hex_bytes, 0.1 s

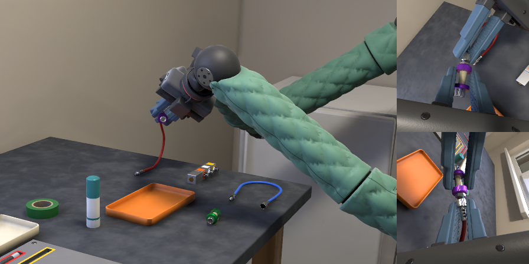R -73 341 1413, -51 33 -79, -48 -88 -6, 12. L -62 335 1370, -51 61 60, 82 57 11, 21. Camera 1352, 1 26 97, 100 -4 0

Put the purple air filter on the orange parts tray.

8068037F4622804630FFA806800804800800800FFF
